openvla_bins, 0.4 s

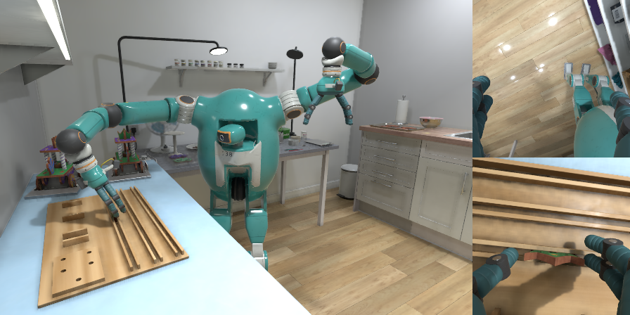R -383 155 870, 33 85 42, 65 12 -75, 72, tips 0 -45 145, 12 44 147, -12 44 146. L 317 -128 962, 0 97 25, -100 0 2, 126, tips 0 75 145, 12 -74 147, -12 -74 147. Base. Camera 414, 0 -97 -25

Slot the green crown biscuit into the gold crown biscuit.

128 129 128 128 128 128 101 128 137 128 128 118 128 128 118 128 128 128 128 128 128 128 255 128 128 128 128 128 128 128 128 128 128 128 128
